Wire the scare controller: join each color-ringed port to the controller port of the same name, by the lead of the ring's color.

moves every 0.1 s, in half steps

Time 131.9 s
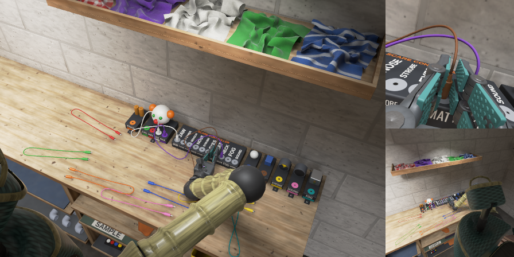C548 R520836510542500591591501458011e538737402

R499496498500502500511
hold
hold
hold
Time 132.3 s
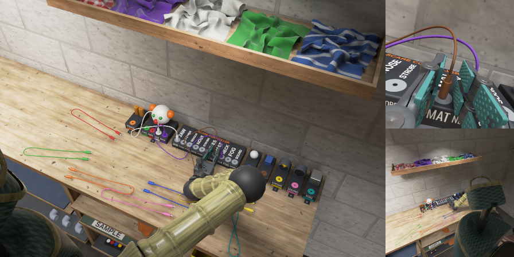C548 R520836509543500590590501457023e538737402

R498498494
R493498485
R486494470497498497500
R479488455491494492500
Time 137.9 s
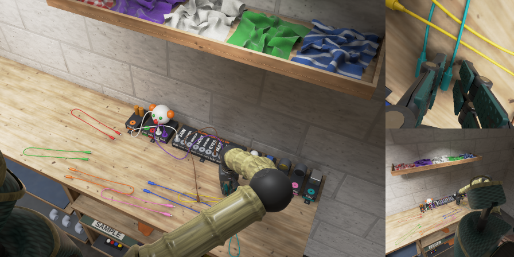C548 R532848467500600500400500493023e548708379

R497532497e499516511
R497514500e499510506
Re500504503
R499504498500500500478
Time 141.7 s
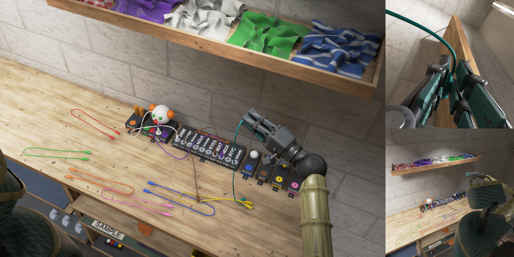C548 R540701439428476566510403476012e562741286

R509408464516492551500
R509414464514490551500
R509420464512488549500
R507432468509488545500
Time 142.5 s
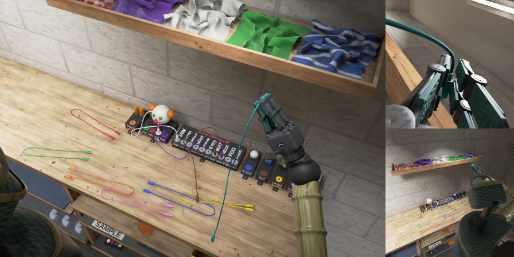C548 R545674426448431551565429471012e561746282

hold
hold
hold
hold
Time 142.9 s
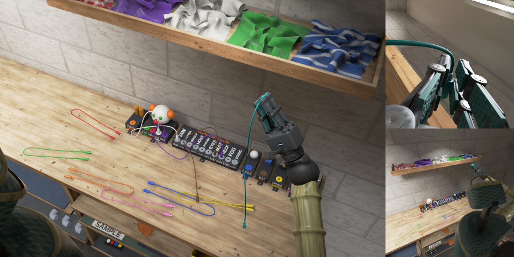C548 R545674426449431551565430471012e561746282

R498500501
hold
hold
hold
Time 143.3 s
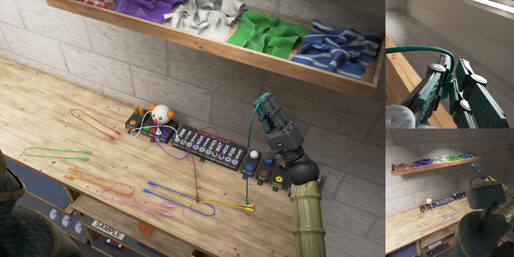C548 R545674426449431551565430471012e561746282

hold
hold
hold
R496510501498498504500
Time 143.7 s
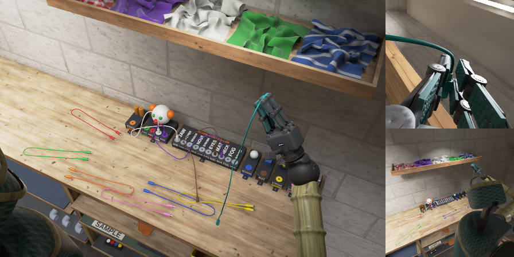C548 R545674426449431551565430471012e561746282

R496526501499496508500
R497548505498494517500
R496568508496490524500
R494588515496488527500
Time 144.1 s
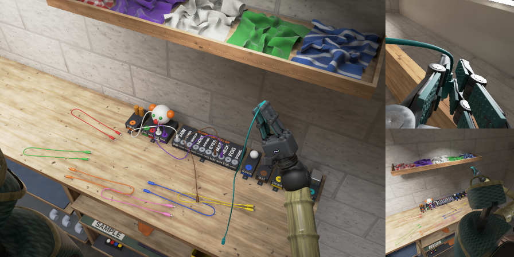C548 R545684427455426550575438476012e560749280

R495598522494488528500
R493602532492490528500
R492600538489490525500
R489596543488492523500
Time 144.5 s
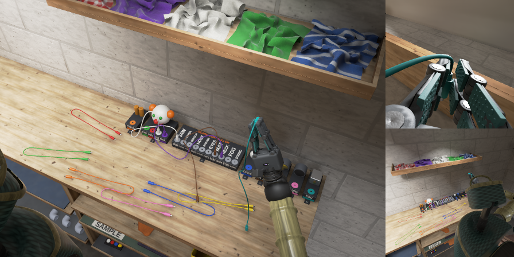C548 R544707433467421552588454485012e561746284

R487594547485494523500
R485594551484494521500e516458554
R485592554484494518500e515462565
R487590557483496517500e513462575
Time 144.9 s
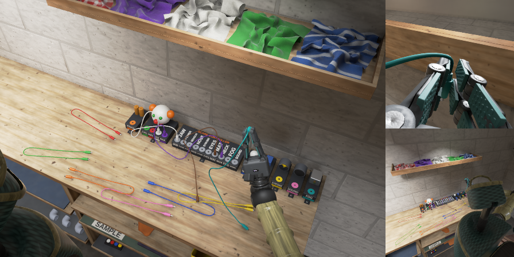C548 R541728444477423559594468494012e564737296

R487590557481498518500e510462575
R487588557480500517500
R487588560479502515500
R488586561479502515500
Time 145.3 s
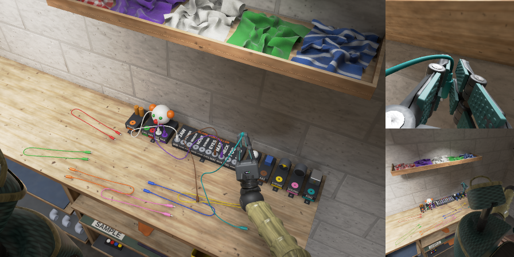C548 R539748457486430570598479499012e566729314

R487588563479504515500
R487586563476506515500
R488586564474508516500
R490586563473508514500
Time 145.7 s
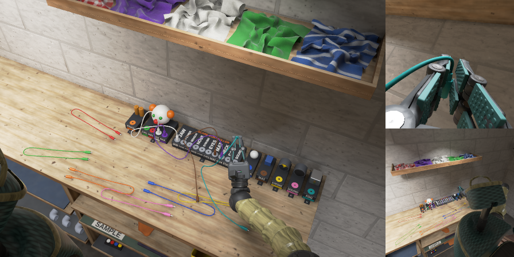C548 R537768471497441581600491497012e565728332

R490588563472510513500
R491586564472512513500
R491586564472516513500
R494586565469520513500
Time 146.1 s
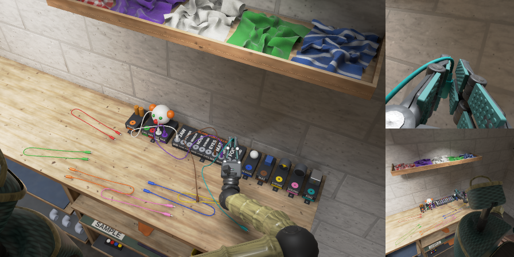C548 R535788485509459591599499490012e563730350

R495586563466522512500
R498584564463526512500
R502584558462530511500
R504584549465532511500
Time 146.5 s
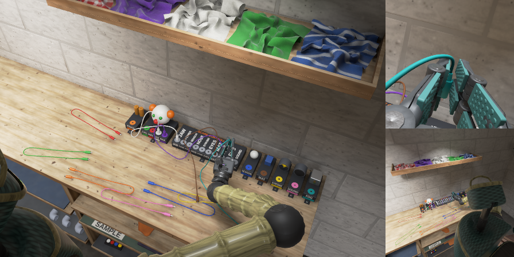C548 R535810500532488594595502468012e556732371

R506580539471530509500
R505578522481518505500
R504570507
R498550494497502500500
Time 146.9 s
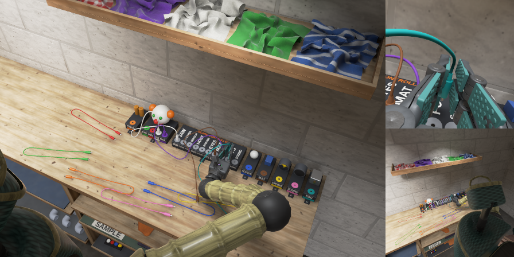C548 R536825504542500591591501458012e552737379

R494526489
R494508492
hold
hold
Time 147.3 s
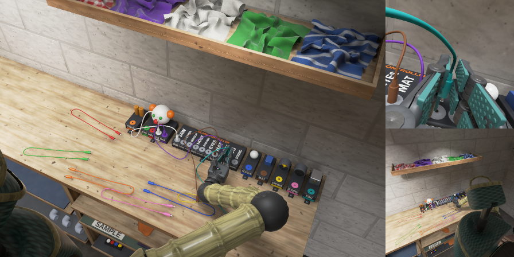C548 R535829502543500590590500457012e552739380

R500498500
hold
hold
hold
R499498498
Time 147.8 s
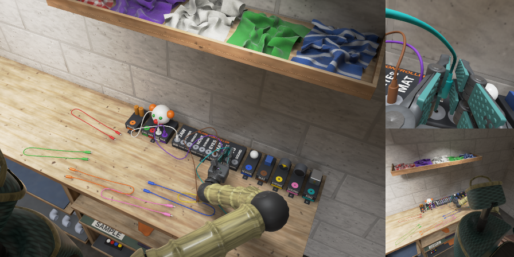C548 R535829502543500590590500457012e552739380

hold
hold
hold
R497506503
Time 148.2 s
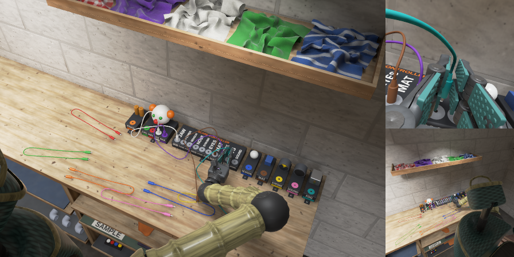C548 R535829502543500590590500457012e552739380

R497516503
R497526503
R498530504
R498524501
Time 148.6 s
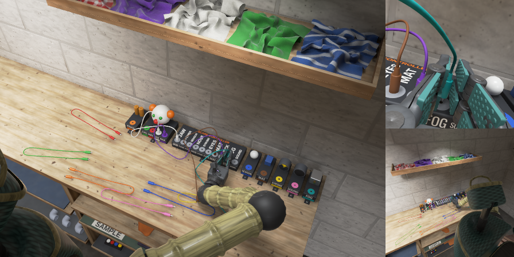C548 R535835503543500590590500457012e551742383

R497516500
R499508498
hold
hold
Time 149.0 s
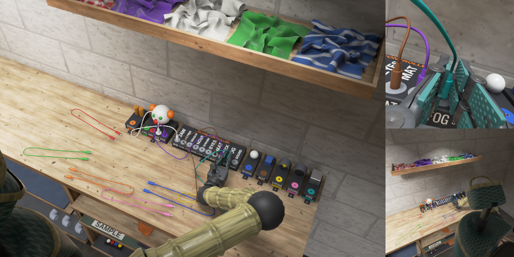C548 R535835503543500590590500457012e550744383

R500512500
R500518500
R500522500
R500524500
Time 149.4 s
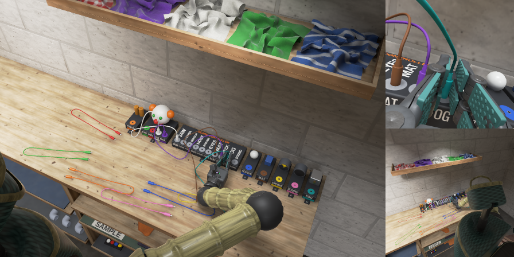C548 R535837502543499590590500457012e550745384

hold
hold
R500514500
R500508500
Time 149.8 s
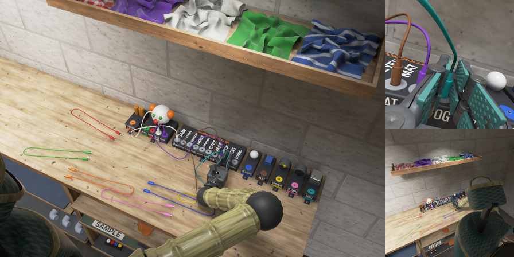C548 R535837502543499590590500457012e550745384

R500500500
R500496500
R500494500
hold
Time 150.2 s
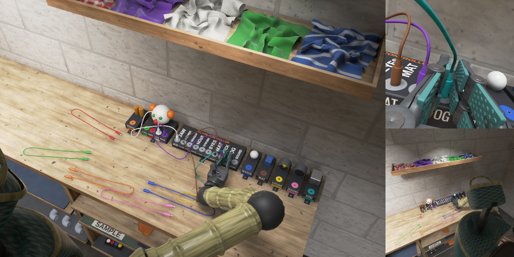C548 R535837503543501590590500457012e550744384

hold
R499494498502500499510
hold
hold
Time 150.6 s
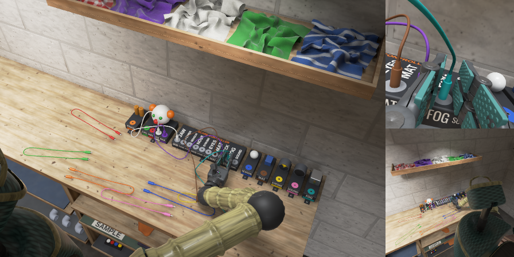C548 R535836502543500590590500457022e550744383

R497500500
R496500495
R491498486
R486492470497498500500
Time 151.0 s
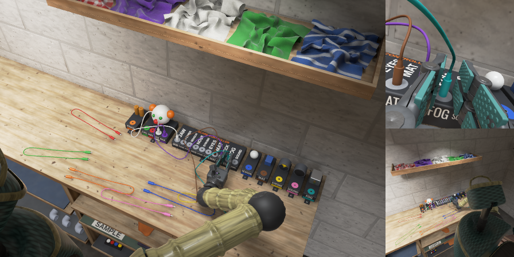C548 R534836500543500590590500457022e551744383

R476486452493492501500
R477476447486482501500
R483466452477470503500
R491460458470464504500
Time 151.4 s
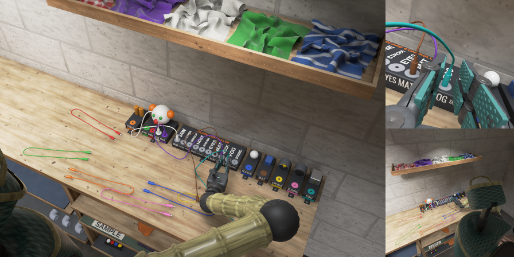C548 R530830490527513595596497473022e557734370

R494462455467460501500
R496468451466458500500
R501472448465460498500
R504476445466460497500
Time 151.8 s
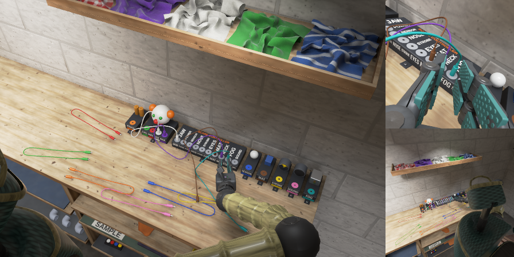C548 R529822477496539592599493507022e562716343

R505478444468460495500
R508482441466460494503
R512486439465460490503
R516490438464462488500e510522411
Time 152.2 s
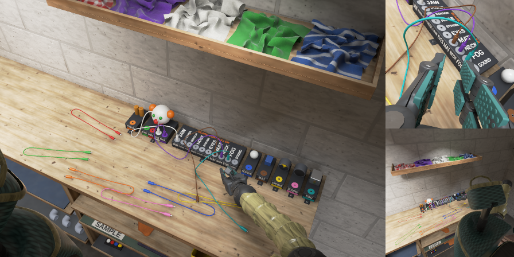C548 R531819466476558578594492534025e564715327

R517492436466462487500e507524430
R519494435467462486500e502510452
R518496434466464484500e497492471
R519496432465464482500e495480488
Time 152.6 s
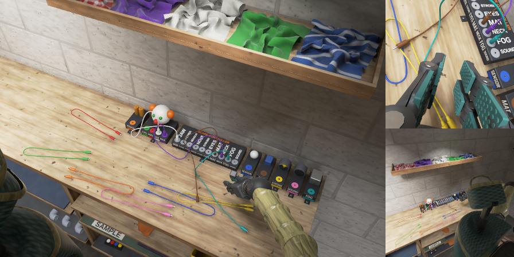C548 R535818451466577553580494560025e564717315

R521502428463464481500e494472499
R525506427464466478500e492462506
R527510423466470474500e490456510
R531514418466474471500e487446516
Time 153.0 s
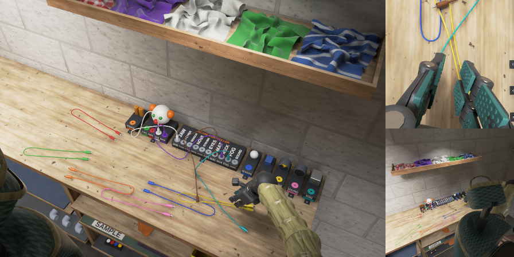C548 R541820435471593525562499578025e563711314

R535524411465480467500
R535534419468488467500
R529542437473500468500
R520540458481508471500
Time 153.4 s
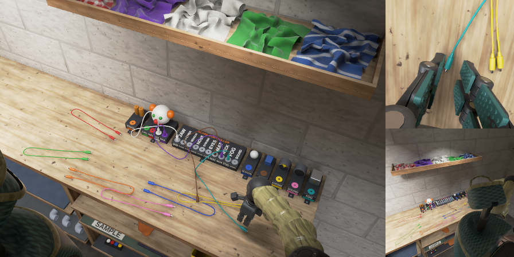C548 R548829419495600503559501581025e559696323

R511530478489508480500
R504516492494504489500
R500506497497502497500
hold
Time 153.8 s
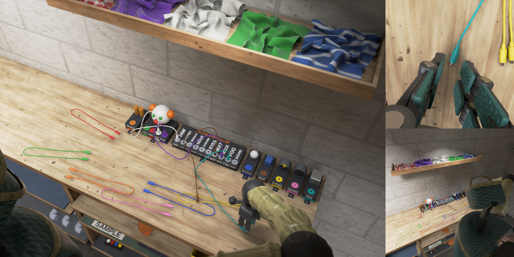C548 R549831417499600500561500579025e558694327

hold
hold
R495508504
R490520510499502498500
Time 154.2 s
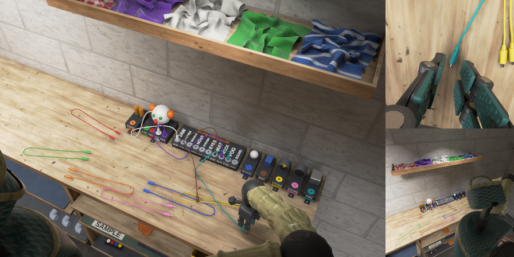C548 R548832418499600500561500579025e558694328

R485540520
R480556527499504498500
R481564524
R487562516
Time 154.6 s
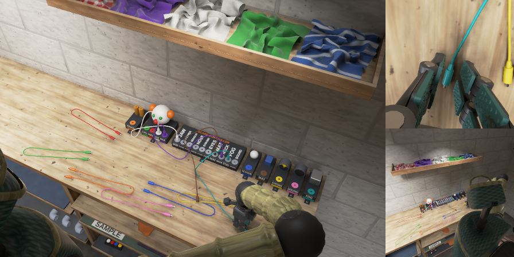C548 R545845423500600499563501578025e557698342

R492546506
R498528501
R499512498
hold
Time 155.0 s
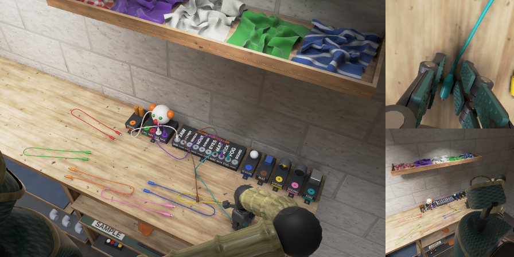C548 R544850423500600499563501578024e558701346

R500506500
R500506500502500499476
hold
hold
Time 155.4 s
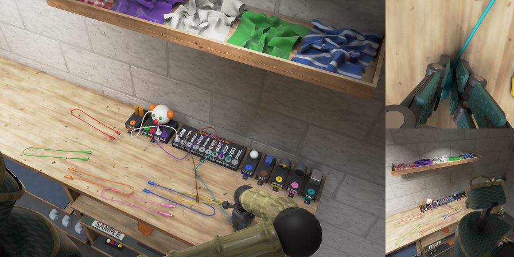C548 R544850423500600500563500578012e558701346

hold
hold
hold
R500494503
R501480502
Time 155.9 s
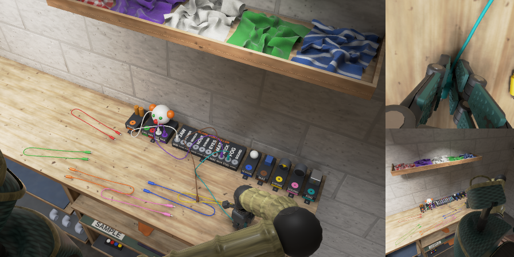C548 R544848424500600500563500578011e558700345

R501452502500504497500
R504428502502510496500
R514410504504518492500
R525404508504526489500e480440467
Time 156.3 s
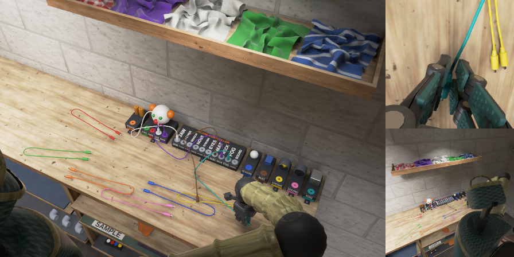C548 R547833424505600502570495571011e556693338

R543408514508530491500e482448463
R559416518512530493500
R573428523517528496500
R580438528523526502500
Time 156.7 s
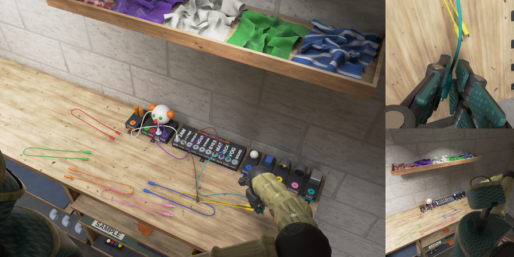C548 R560815429510599512584485553011e554686328

R585450531526528507500
R591460531532528510500
R592468533536528512500
R590474534538528515500
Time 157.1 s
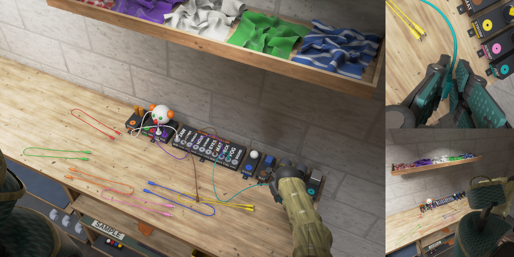C548 R580807436506594533594484530011e559696313

R589482536540528514500
R585488537543528511500
R578494534543528508500
R572496534544526506500
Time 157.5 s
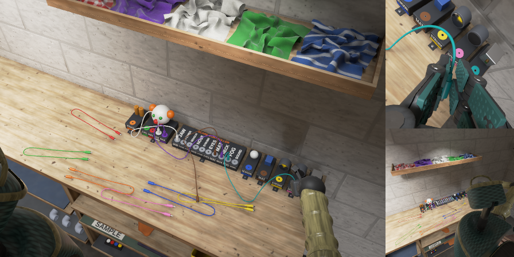C548 R599805444507580559599488505011e563713303

R565500535547524503500
R561504533547524500500
R554508531547524497500
R545510533547524495500
